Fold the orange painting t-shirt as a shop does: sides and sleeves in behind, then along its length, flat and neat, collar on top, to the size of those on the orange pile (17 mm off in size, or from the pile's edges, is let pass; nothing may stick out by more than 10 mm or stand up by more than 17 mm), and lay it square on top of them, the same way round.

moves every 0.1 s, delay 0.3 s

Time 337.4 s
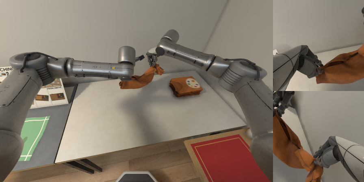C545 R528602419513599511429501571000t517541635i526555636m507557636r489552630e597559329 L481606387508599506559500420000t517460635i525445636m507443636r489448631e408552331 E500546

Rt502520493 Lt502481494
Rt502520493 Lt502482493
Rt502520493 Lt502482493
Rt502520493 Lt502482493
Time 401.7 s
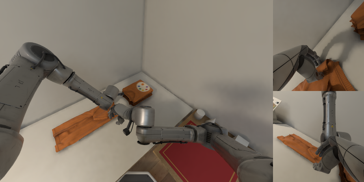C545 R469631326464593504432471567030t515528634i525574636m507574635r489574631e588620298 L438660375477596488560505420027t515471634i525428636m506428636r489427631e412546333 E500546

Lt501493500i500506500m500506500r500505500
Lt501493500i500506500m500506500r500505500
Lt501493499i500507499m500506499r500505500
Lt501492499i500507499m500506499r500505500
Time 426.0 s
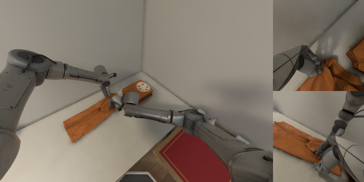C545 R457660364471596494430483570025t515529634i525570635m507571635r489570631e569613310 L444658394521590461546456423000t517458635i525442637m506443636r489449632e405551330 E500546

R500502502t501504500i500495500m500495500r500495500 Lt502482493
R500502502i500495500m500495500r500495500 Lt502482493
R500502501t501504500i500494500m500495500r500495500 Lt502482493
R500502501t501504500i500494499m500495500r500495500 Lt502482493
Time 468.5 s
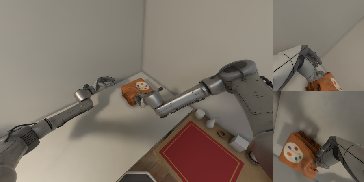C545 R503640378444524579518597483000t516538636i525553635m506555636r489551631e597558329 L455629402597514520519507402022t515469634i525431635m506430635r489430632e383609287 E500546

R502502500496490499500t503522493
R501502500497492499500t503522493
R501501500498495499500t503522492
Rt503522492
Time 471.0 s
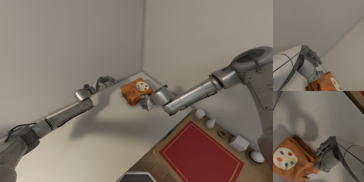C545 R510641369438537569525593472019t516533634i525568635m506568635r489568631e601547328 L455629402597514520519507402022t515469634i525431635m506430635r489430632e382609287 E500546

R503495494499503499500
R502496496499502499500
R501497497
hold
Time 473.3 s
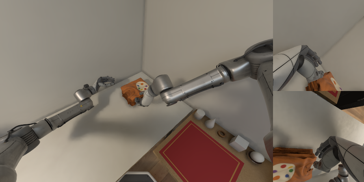C545 R505629367457552574473570434019t516533634i525568635m506568635r489568631e605540326 L455629402597514520519507402022t515469634i525431635m506430635r489430632e382609287 E500546

R495492503491512511500
R495492504491512511500
R495493504491512511500
R495494505491512511500
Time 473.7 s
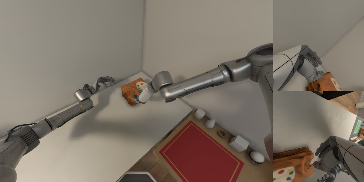C545 R503625369462556573450554432019t516533634i525568635m506568635r489568631e607544325 L455629402597514520519507402022t515469634i525431635m506430635r489430632e382609287 E500546

R495494506491512511500
R495494506492512511500
R496494506492512511500
R496494506492512511500
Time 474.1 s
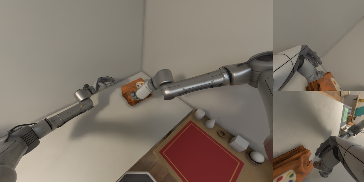C545 R500623371466561571430534437019t516533634i525568635m506568635r489568631e610550323 L455629402597514520519507402022t515469634i525431635m506430635r489430632e382609287 E500546

R496495506492512511500
R497496507492513511500
R497495508492513511500
R497496508492512510500
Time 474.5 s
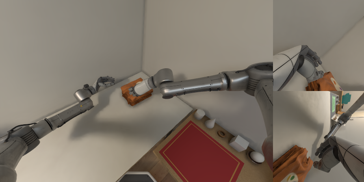C545 R498621374468565569416514448019t516533634i525568635m506568635r489568631e612560320 L455629402597514520519507402022t515469634i525431635m506430635r489430632e382609287 E500546

R498496508492512510500
R499496508492513511500
R499497508492513511500
R499498509492513510500
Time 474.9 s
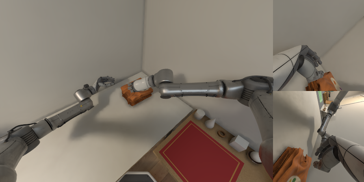C545 R497620378470570566407496463019t516533634i525568635m506568635r489568631e613569318 L455629402597514520519507402022t515469634i525431635m506430635r489430632e382609287 E500546

R500498510492513510500
R501498510492514510500
R502499510492514510500
R502499510492513510500
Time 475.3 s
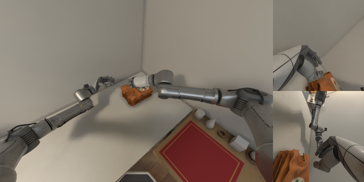C545 R497619382472574561404477483019t516533634i525568635m506568635r489568631e611582314 L455629402597514520519507402022t515469634i525431635m506430635r489430632e382609287 E500546

R503499510492513510500
R504500511492514509500
R505501511492514508500
R506501511492514508500
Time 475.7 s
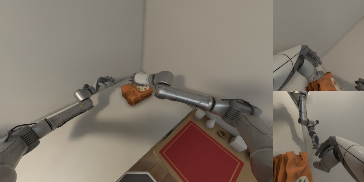C545 R497618387472578556409460510019t516533634i525568635m506568635r489568631e606597309 L455629402597514520519507402022t515469634i525431635m506430635r489430632e382609287 E500546

R507501512492514508500
R508501512492514508500
R509502511491515508500
R510503511491515508500
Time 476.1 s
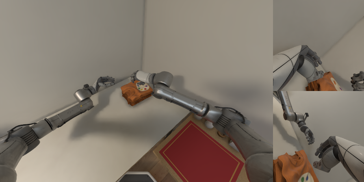C545 R500620393473582550419452534019t516533634i525568635m506568635r489568631e600608305 L455629402597514520519507402022t515469634i525431635m506430635r489430632e382609287 E500546

R511503512492515507500
R513504511492514506500
R512504510493513505500
R509503507494510503500
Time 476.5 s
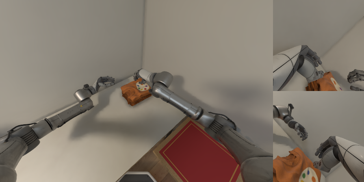C545 R504621398473586544435450557019t516533634i525568635m506568635r489568631e593615301 L455629402597514520519507402022t515469634i525431635m506430635r489430632e383609287 E500546

R506501503497506502500
R503499501499503501500
hold
hold
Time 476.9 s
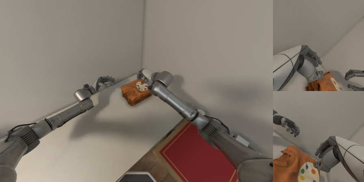C545 R509623402473588539450453572019t516533634i525568635m506568635r489568631e589618300 L455629402597514520519507402022t515469634i525431635m506430635r489430632e383609287 E500546

hold
Rt500503500i500505501m500501501
Rt503515499i502525502m500514505r500506501
Rt508543489i504558492m500549504r499521503
Rt512560474i503569478m499578487r496554497
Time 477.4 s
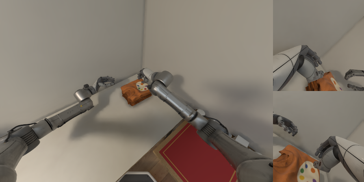C545 R509623402474588539451453574019t516533634i525569635m506568635r489568631e588618300 L455629402597514520519507402022t515469634i525431635m506430635r489430632e383609287 E500546

Rt512554468i501554472m498575472r493575477
Rt507529480i500529477r494556476
hold
Rt501505495i501505494m500506493r499510490
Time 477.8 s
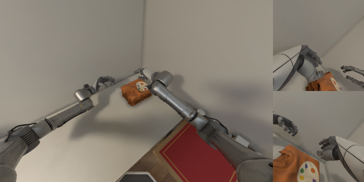C545 R509623402474588539451453573037t527592613i528642618m506646627r485624629e588618300 L455629402597514520519507402022t515469634i525431635m506430635r489430632e383609287 E500546

Rr499507493
Ri500501499
R500499497500500499500
R498499495499500499500
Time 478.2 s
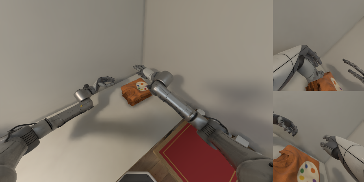C545 R509623402474588539451453573040t530603603i529654605m505664612r481653608e588618300 L455629402597514520519507402022t515469634i525431635m506430635r489430632e383609287 E500546

R497498494498500498500
R495498492497500497500
R494499489496500496500
R493499487495500496500
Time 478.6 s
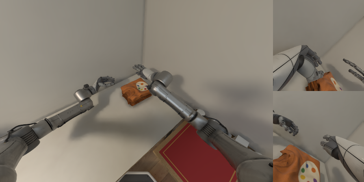C545 R508623401476589538450455574039t530605601i529655605m505665610r481657605e588618300 L455629402597514520519507402022t515469634i525431635m506430635r489430632e382609287 E500546

R492499486495500495500
R490499485494501494500
R489499483492501493500
R489500483492500492500
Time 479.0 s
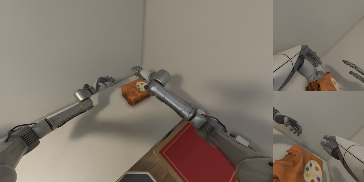C545 R505624396482593532448463577039t530605601i529655605m505665610r481657605e586617302 L455629402597514520519507402022t515469634i525431635m506430635r489430632e383609287 E500546

R490501484492500491500
R490502485491501491500
R490502485491501492500
R491504487491500492500
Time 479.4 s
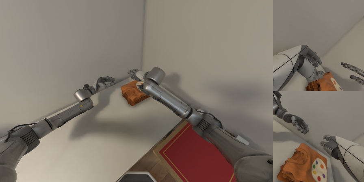C545 R501624388493598521445479581039t530605601i529655605m505665610r481657605e582614307 L455629403597514520519507402022t515469634i525431635m506430635r489430632e383609287 E500546

R492505489491500492500
R493507490491500492500
R494509491492500492500
R495513492495500494500
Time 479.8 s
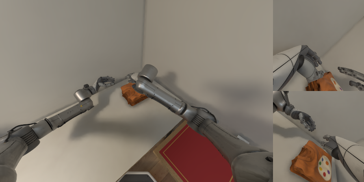C545 R497627382505600507444497583039t530605601i529655605m505665610r481657605e576611312 L455629402597514520519507402022t515469634i525431635m506430635r489430632e383609287 E500546

R496517493498500498500
R498519495
R499519496
R499518497
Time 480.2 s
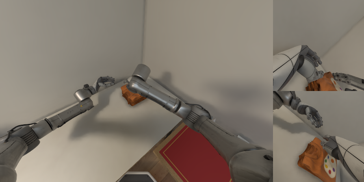C545 R495633379514599499445509583039t530605601i529655605m505665610r481657605e572610313 L455629402597514520519507402022t515469634i525431635m506430635r489430632e383609287 E500546

R499516498
R500512498
R501510498
R501507499
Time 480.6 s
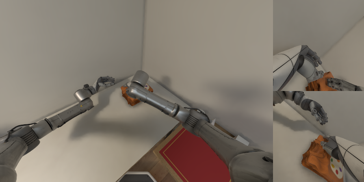C545 R494641378514599499445509583039t530605601i529655605m505665610r481657605e571614310 L455629402597514520519507402022t515469634i525431635m506430635r489430632e383609287 E500546

R501504499
R501502499
hold
hold
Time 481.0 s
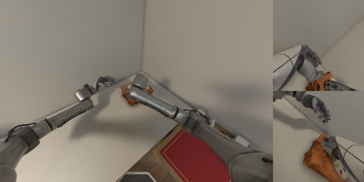C545 R494645378514599499445509583039t530605601i529655605m505665610r481657605e571615309 L455629402597514520519507402022t515469634i525431635m506430635r489430632e383609287 E500546

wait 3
R501500499
R501501499500500501500
R501502499499501503500
R501503499499501505500
R500505499499500505500
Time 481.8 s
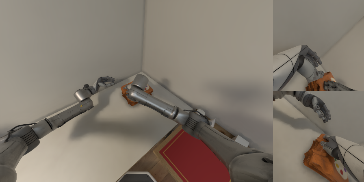C545 R494645378513599499445508583039t530605601i529655605m505665610r481657605e571615308 L455629402597514520519507402022t515469634i525431635m506430635r489430632e383609287 E500546

R501505499499500504500
R501503499499500503500
R501501499500500502500
R500500500500500501500
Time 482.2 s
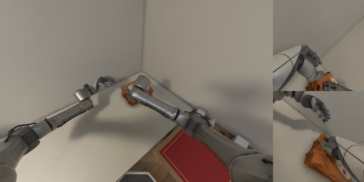C545 R493647378507600497445506583039t530605601i529655605m505665610r481657605e572617306 L455629402597514520519507402022t515469634i525431635m506430635r489430632e383609287 E500546

hold
hold
hold
hold
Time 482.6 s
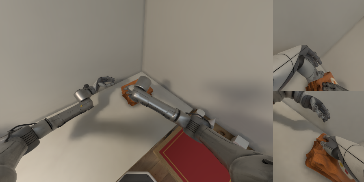C545 R493648378505600497445505583039t530605601i529655605m505665610r481657605e573618306 L455629403597514520519507402022t515469634i525431635m506430635r489430632e383609287 E500546

hold
R501501499
R501503499m500500501
hold
R501502499
R500502500
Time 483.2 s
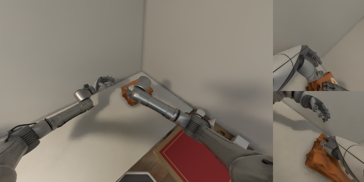C545 R493649378504600497445505583040t530605601i529655605m505666609r481657605e573618306 L455629403597514520519507402022t515469634i525431635m506430635r489430632e383609287 E500546

hold
R500500501
R499500502m500498502
R498500503
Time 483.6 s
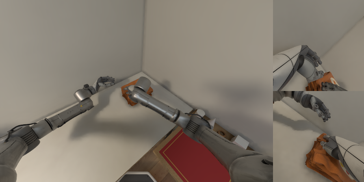C545 R493649379504600497445504583040t530605601i529655605m504667609r481657605e572618306 L455629403597514520519507402022t515469634i525431635m506430635r489430632e383609287 E500546

R499500503
R499500502m501499502
R499500502
R499500503m501498502
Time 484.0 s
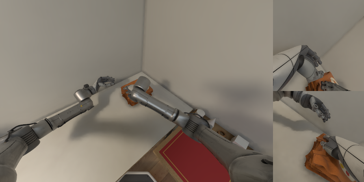C545 R492649380504600497445504583040t530605601i529655605m504666610r481657605e571618306 L455629403597514520519507402022t515469634i525431635m506430635r489430632e383609287 E500546

R498500503
hold
R500501500
hold
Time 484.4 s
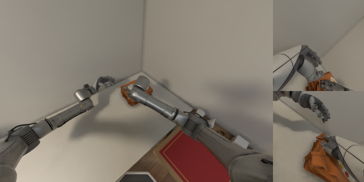C545 R491649381504600498445504583039t530605601i529655605m505666611r481657605e571617307 L455629403597514520519507402022t515469634i525431635m506430635r489430632e383609287 E500546

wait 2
Rm501500501
hold
Rm501499501
hold
Rm501499500
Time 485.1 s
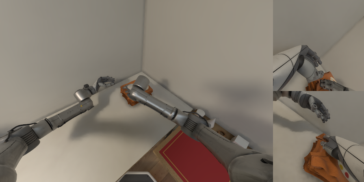C545 R491649381504600498445504583040t530605601i529655605m505666610r481657605e570617307 L455629403597514520519507402022t515469634i525431635m506430635r489430632e383609287 E500546

Rm501499500
R501501499m501499500
R501498499m501499499
R502495499497499499500m501499498
R503491500
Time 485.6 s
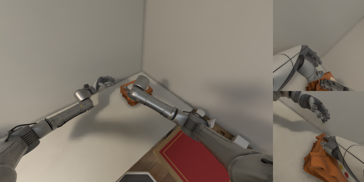C545 R491649382504600498445504583039t530605601i529655605m505664612r481657605e570617307 L455629403597514520519507402022t515469634i525431635m506430635r489430632e383609287 E500546

R504486501m501503493
R506481502m500503495
R510478504m499500501
R516479507m499499503
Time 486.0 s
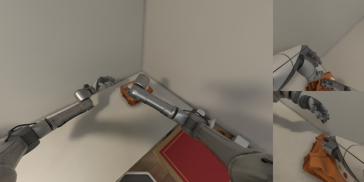C545 R491647381504600496444506583038t530605601i529655605m505663612r481657605e570616308 L455629403597514520519507402022t515469634i525431635m506430635r489430632e383609287 E500546

R519480509m499498504
R522484510m500499502
R524489511m500501500
R524493512
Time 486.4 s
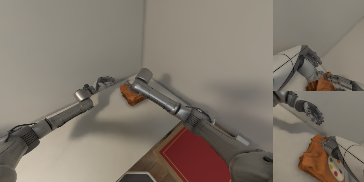C545 R496638384505600496444506583039t530605601i529655605m505665610r481657605e574611312 L455629402597514520519507402022t515469634i525431635m506430635r489430632e383609287 E500546

R523497512
R520502510
R517505508
R512507506
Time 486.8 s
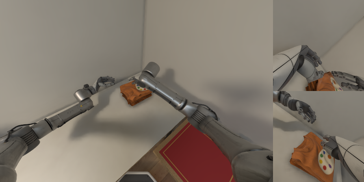C545 R505634389505600495444507583040t530605601i529655605m505666610r481657605e579608313 L455629402597514520519507402022t515469634i525431635m506430635r489430632e383609287 E500546

R508507504
R505505501
R503503500
hold
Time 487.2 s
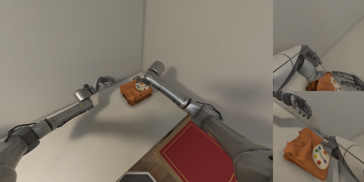C545 R512637393505600495444507583040t530605601i529655605m505666610r481657605e582608313 L455629402597514520519507402022t515469634i525431635m506430635r489430632e382609287 E500546

hold
R501499499
hold
hold
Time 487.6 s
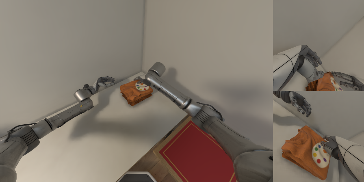C545 R513638394505600495444507583040t530605601i529655605m505666610r481657605e582608312 L455629402597514520519507402022t515469634i525431635m506430635r489430632e383609287 E500546

R501500498
R501501496501500501500
R502503493502500502500
R502504492503500502500
R502507491504500503500
R501511490504500504500
R501513491505500504500
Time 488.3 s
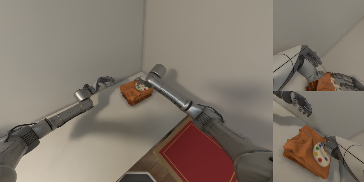C545 R514639392503600497444504583040t530605601i529655605m505666610r481657605e584610310 L455629402597514520519507402022t515469634i525431635m506430635r489430632e383609287 E500546

R501514493505500504500
R501516495505500504500
R501517496505500504500
R501515497504500503500
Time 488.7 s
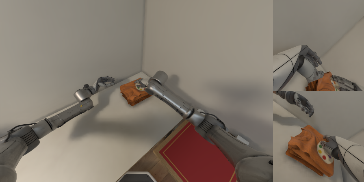C545 R514645389497600505444494583040t530605601i529655605m505666610r481657605e587617302 L455629402597514520519507402022t515469634i525431635m506430635r489430632e382609287 E500546

R500512498
R500510499
R500508499 L501499499
R501505499
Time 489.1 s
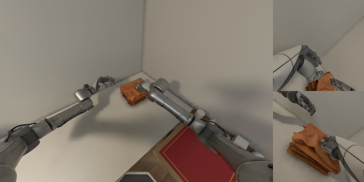C545 R513652389493599510445487582040t531605601i529655605m505666610r481657605e587622297 L455629403597514520519507402022t515469634i525431635m506430635r489430632e382609287 E500546

R501504498t500499501m500499501
hold
R501502499m500498502
Rt499498503
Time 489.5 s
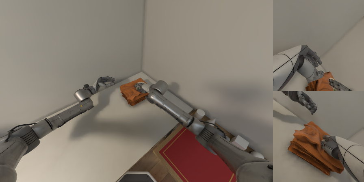C545 R513654389493599511445487582039t531606599i529655605m505667609r481657605e587623296 L455629403597514520519507402022t515469634i525431635m506430635r489430632e383609287 E500546

Rm500497503
Rt499497503
hold
Rt499497504
Rt499497504m501497503
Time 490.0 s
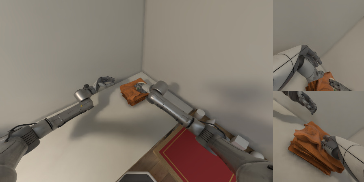C545 R513654389492599511445486582039t531606600i529655604m504667609r481657605e587623296 L455629403597514520519507402022t515469634i525431635m506430635r489430632e383609287 E500546

Rm501497504
Rt499497504
R502502500
R503502500
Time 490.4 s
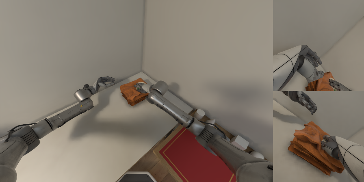C545 R513654389492599512445486582039t531605600i529655604m505666609r481657605e587623296 L455629403597514520519507402022t515469634i525431635m506430635r489430632e383609287 E500546

R504502501t499496504
R504502501m500497503
R505502502
R505502502m499497503
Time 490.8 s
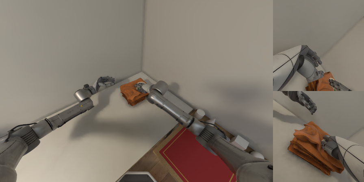C545 R514654389492599512445486582039t531605600i529655604m505666610r481657605e587622296 L455629403597514520519507402022t515469634i525431635m506430635r489430632e383609287 E500546

R505502502498501499500t499496505m498498503
R506502501
R506502501
Rm497497503
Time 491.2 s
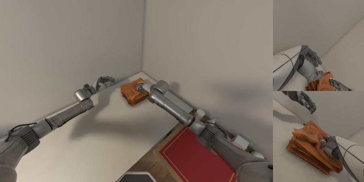C545 R515654390492599512444486582040t530605600i529655604m506665610r481657605e588622296 L455629403597514520519507402022t515469634i525431635m506430635r489430632e383609287 E500546

R504502501
Rm497497502
hold
hold
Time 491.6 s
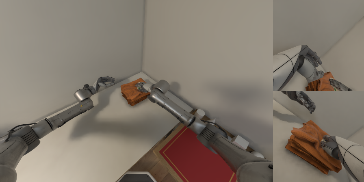C545 R516654391492599512444486582040t530605601i529655604m506666611r481657605e588622297 L455629403597514520519507402022t515469634i525431635m506430635r489430632e383609287 E500546

hold
Rm499499502
hold
hold
hold
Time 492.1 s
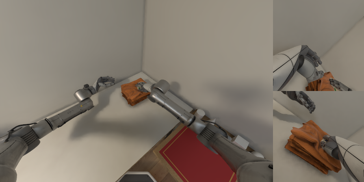C545 R516654391492599511444486582039t530605601i529655604m504665610r481657605e588621297 L455629403597514520519507402022t515469634i525431635m506430635r489430632e383609287 E500546

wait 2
Rm500499501
R502501499
R502499499
R503494499498501499500t499495505
R503489499497501498500
R503484498
